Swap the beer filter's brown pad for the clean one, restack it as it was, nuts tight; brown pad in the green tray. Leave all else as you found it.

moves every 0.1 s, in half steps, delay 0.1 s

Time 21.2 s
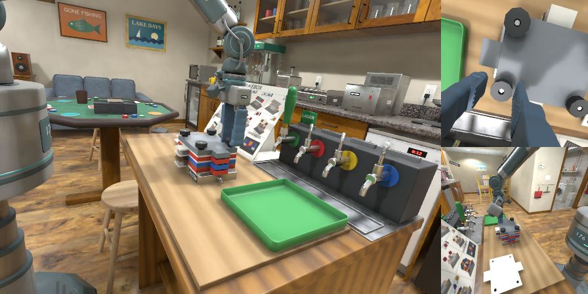C518 R510550406500600499475501597042e434428399

R516498497501620498500
R514496494501620498500
R512496489501620498500
R510496486501620498500
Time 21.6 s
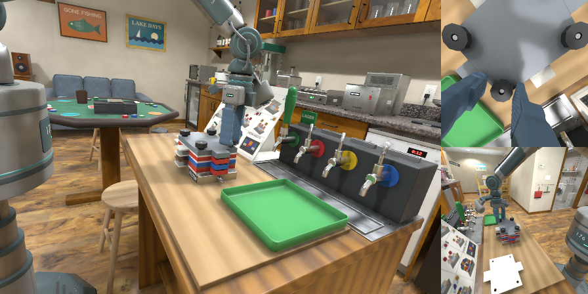C518 R513550405500600500551501586042e436430399

R507498485501620498500
R503498482501620498500
R501496484500602500500
R497496489500572500500
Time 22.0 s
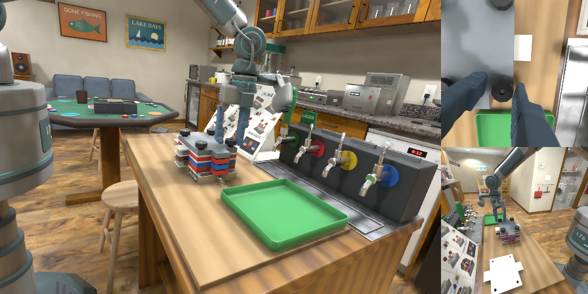C518 R516550401500600500600500504042e437431396

R495496496500540500500
R492496500
R491496501498502499460
hold
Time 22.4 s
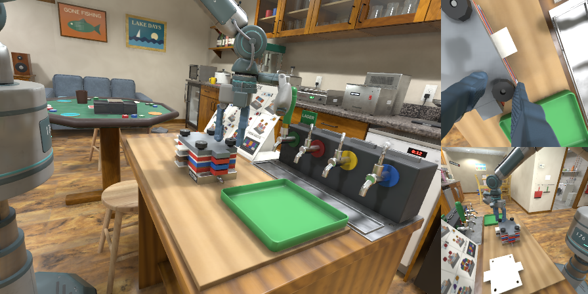C518 R515550400500600500598500478042e436431396

hold
R496498501
R497498503500478500500
R497498510500440500500
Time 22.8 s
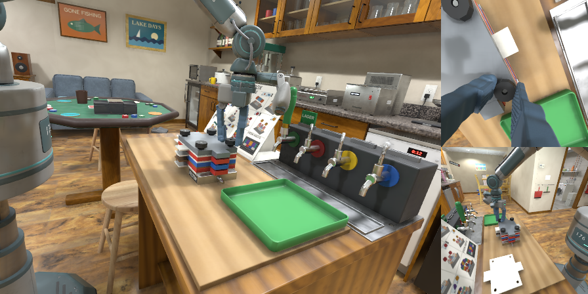C518 R515550400500600499598500480028e436430396

R494498513500408500500
R493498515500390500500
R489498515499382502500
R486498512499380502500
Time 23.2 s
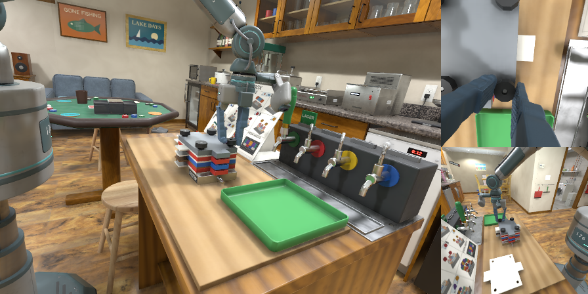C518 R515550403501600500593500538028e436430397

R484498512498380499500
R482498509498380499500
R482498505497380501500
R480498502497380501500
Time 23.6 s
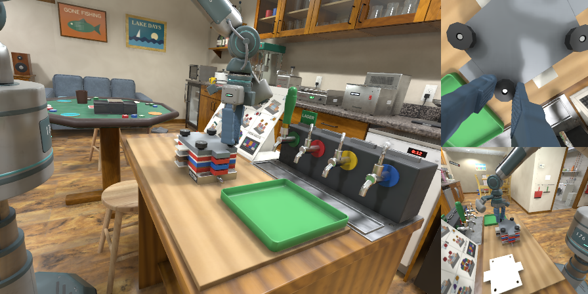C518 R512550405501600500517500599028e434428398

R480498498497380501500
R481498494497380501500
R483498493497380501500
R485498489496380501500
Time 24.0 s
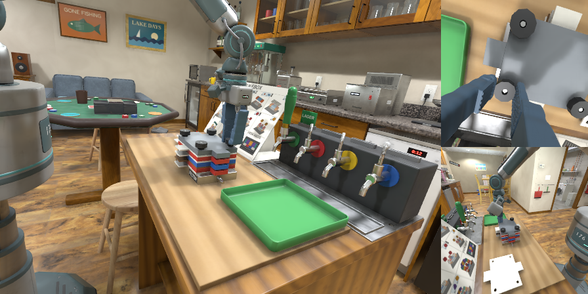C518 R509550404501600501443500582028e433426398

R487498488496380499500
R491498487496380499500
R494498486496380499500
R498498487496380499500
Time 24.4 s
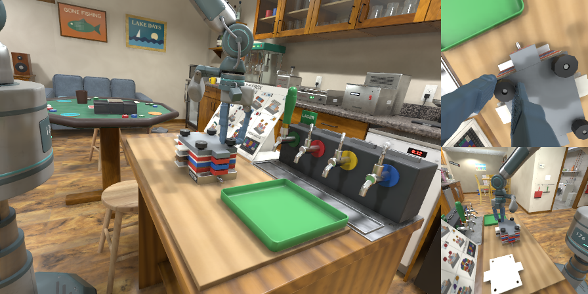C518 R508550401500600501400500506028e433425396

R502498488497380497500
R504498489497380497500
R505496491499386497500
R506492494499400497500
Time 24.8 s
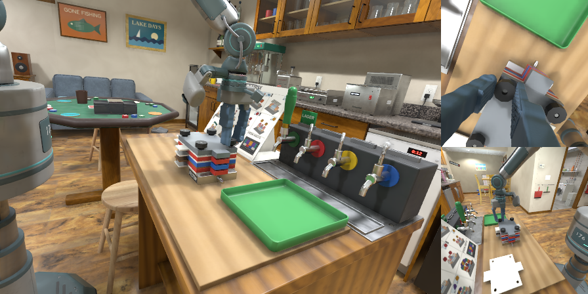C518 R509550399500600500432500426028e433426395

R503490497499430497500
R501492498498468499500
hold
R496496501
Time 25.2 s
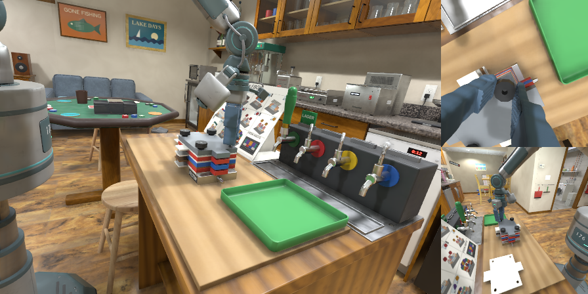C518 R510549398500600500478500402028e434426395

hold
R496490501500512500500
R493482502500532500500
R477470512500556500500
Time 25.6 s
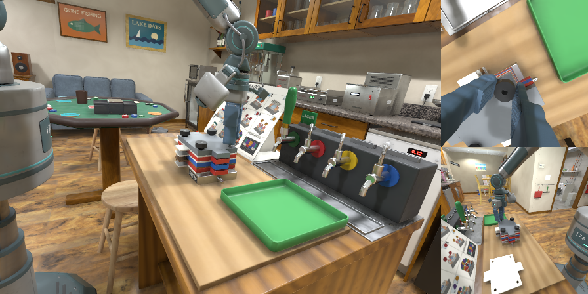C518 R510547398500600499468500405028e433425395

R456462533502580501500
R427464559502592501500
R409480578500594500500
R401494589502592501500
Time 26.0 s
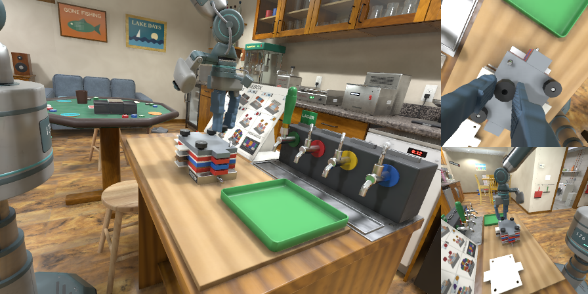C518 R496542409501600499418500443028e424414401

R400498593502592501500
R401498591501592503500
R402498593503594503500
R410510589504596501500
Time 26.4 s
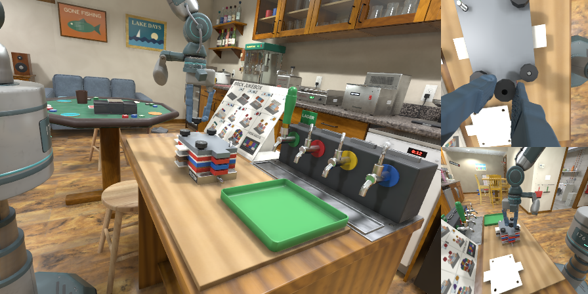C518 R478542426501600499400501500028e417408408

R420528582502602501500
R444560564502604501500
R476594538502602501500
R497610516503590499500
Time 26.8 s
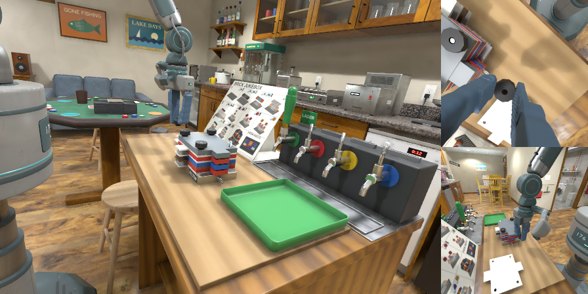C518 R464551441500600499427501569028e412407419

R507602504503572499500
R504576499503548499500
R501546498
R500520500501504498500
